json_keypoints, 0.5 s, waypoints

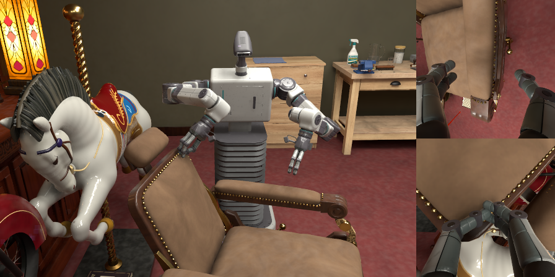R 793 -262 1048, 36 -62 -69, 64 -38 67, 0, tips 0 0 141, 12 3 146, -12 4 146. L 705 207 923, 31 -30 -90, -87 29 -40, 101, tips 0 60 146, 12 -59 147, -12 -59 147. Camera 2112 -100 1648, -93 -4 -38, -3 100 -3
{"right": {"points": [750.2, -186.9, 1131.0, 787.0, -258.1, 1041.1, 799.7, -265.7, 1054.5], "thumb": [0.0, -0.1, 140.7], "index": [11.5, 3.3, 146.4], "middle": [-11.5, 4.3, 146.4]}, "left": {"points": [667.5, 243.2, 1031.2, 652.0, 224.2, 899.0, 757.7, 189.5, 947.3], "thumb": [0.0, 59.7, 145.9], "index": [11.5, -58.7, 147.1], "middle": [-11.5, -58.8, 146.9]}}

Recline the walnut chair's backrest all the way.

{"right": {"points": [742.9, -236.7, 1109.8, 777.7, -302.9, 1015.4, 790.1, -311.8, 1028.4], "thumb": [0.0, -3.0, 143.8], "index": [11.5, -1.6, 145.1], "middle": [-11.5, -2.1, 144.5]}, "left": {"points": [667.8, 241.1, 1031.6, 652.2, 222.4, 899.4, 758.1, 187.6, 947.5], "thumb": [0.0, 59.9, 145.9], "index": [11.5, -59.0, 147.0], "middle": [-11.5, -59.7, 146.8]}}
